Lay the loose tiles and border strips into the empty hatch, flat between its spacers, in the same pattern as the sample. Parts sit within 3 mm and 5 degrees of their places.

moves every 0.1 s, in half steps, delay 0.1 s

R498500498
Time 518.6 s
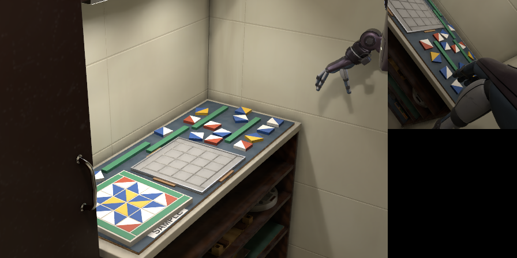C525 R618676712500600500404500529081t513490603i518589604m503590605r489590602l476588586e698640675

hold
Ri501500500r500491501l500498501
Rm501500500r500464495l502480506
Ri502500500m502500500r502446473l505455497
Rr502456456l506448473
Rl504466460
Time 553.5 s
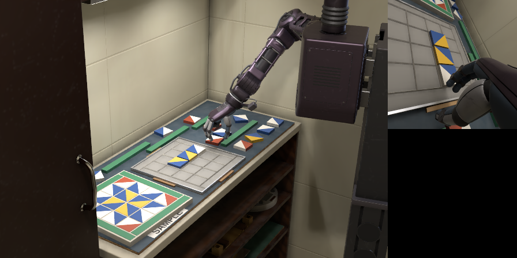C525 R524712695499600500404499472037t513514605i520565605m505564605r491533555l482533550e587629738

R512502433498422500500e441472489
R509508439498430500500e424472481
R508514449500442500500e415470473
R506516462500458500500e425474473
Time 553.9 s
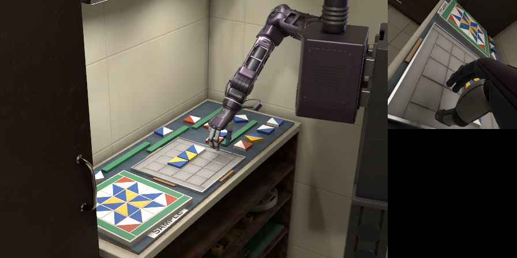C525 R526713683499600499430499429037t513514605i520565605m505564605r491533555l482533550e576625736

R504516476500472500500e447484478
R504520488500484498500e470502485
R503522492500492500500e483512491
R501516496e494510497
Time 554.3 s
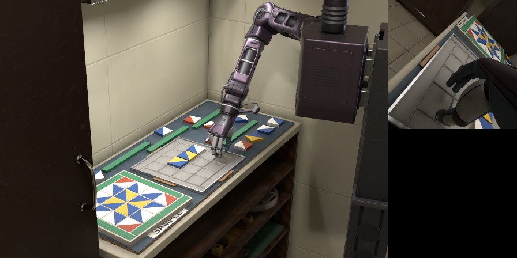C525 R526717679499600499444499417037t513514605i520565605m505564605r491533555l482533550e565622732

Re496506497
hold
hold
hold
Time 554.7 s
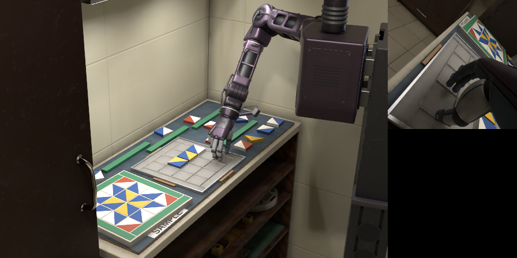C525 R526719678499600499444498417037t513514605i520565605m505564605r491533555l482533550e564624731

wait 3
R500500500
hold
R500500498
hold
hold
R500482498t500497500i500503500m500503500
R500466498t500495500i500505500m500506500
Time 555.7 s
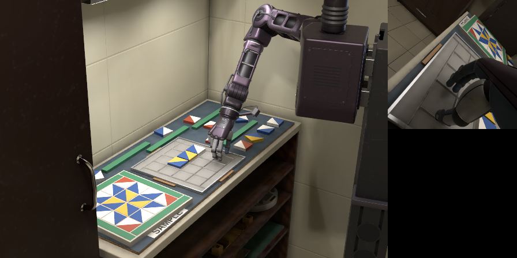C525 R526719678499600499444498417038t513514605i520565605m505564605r491533555l482533550e564624731

R500460498t500492500i500508500m500509500
R500458498
R500428498
R500392498m500501500e556442520
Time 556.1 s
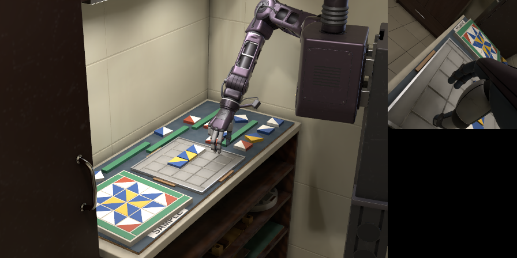C525 R526710679499600499444498417053t513507605i520572605m505573605r491533555l482533550e566618732

R503398494500498498500e558462519
R505444493e537490512
Re517506507
R498498498
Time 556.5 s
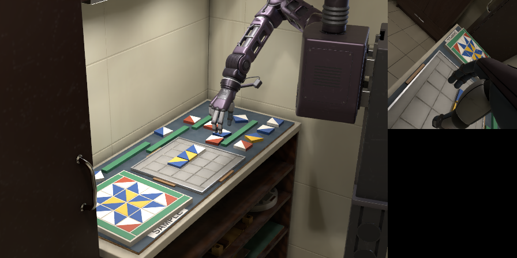C525 R526694678499600499445499417054t513506605i520573605m505573605r491533555l482533550e575610736

hold
Re508510503
hold
hold
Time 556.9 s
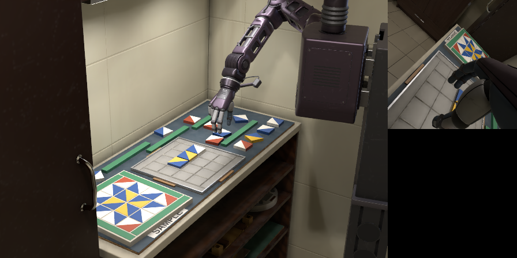C525 R526694678499600499445499417054t513506605i520573605m505573605r491533555l482533550e576612736

hold
R505510505500516500500
R514520514500532500500e548544515
R524532526500554500500
